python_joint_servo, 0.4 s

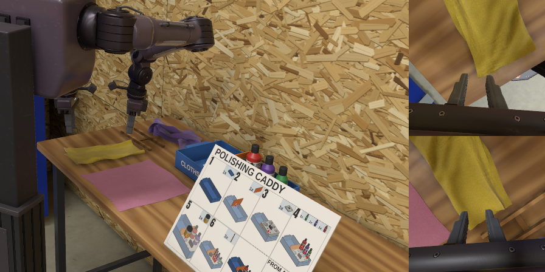R joints 84 27 -111 92 -61 0 36, 446 -76 90, -7 13 -99, 88 47 0, 27. L joints 85 34 -118 117 -59 -19 -82, 347 102 88, 4 -7 -100, -94 -33 -1, 29. Torso joints 877. Base. Camera -1156 -914 846, 87 30 -39, 36 -93 8
right.servo_j([1.462, 0.474, -1.945, 1.606, -1.062, 0.008, 0.629])
right.gripper.move(0.027)
left.servo_j([1.488, 0.599, -2.063, 2.039, -1.032, -0.324, -1.439])
left.gripper.move(0.029)
torso.move(0.877)
base.move(0.000, 0.000, 0.000)

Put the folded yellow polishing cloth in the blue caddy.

right.servo_j([1.446, 0.541, -1.922, 1.693, -1.059, -0.043, 0.752])
right.gripper.move(0.030)
left.servo_j([1.462, 0.602, -2.007, 2.003, -1.073, -0.294, -1.197])
base.move(0.000, 0.000, -0.001)
